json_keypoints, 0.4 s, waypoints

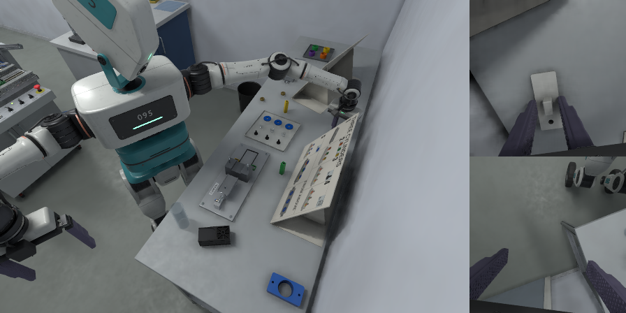R 419 -336 267, 0 0 -100, 0 100 0, 128. L 357 766 23, -4 12 -99, -96 -28 0, 35. Base. Camera 815 -58 872, -55 31 -77, 53 85 -4
{"right": {"points": [419.2, -336.0, 387.4, 419.3, -410.0, 267.4, 419.3, -262.0, 267.5]}, "left": {"points": [361.5, 751.4, 141.8, 330.8, 758.3, 22.8, 383.3, 773.4, 22.7]}, "base": [0.0, 0.0, 0.000]}

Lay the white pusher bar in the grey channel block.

{"right": {"points": [419.2, -336.2, 387.4, 419.1, -410.2, 267.4, 419.2, -262.2, 267.4]}, "left": {"points": [361.4, 751.4, 141.8, 347.4, 763.1, 22.8, 366.6, 768.6, 22.8]}}
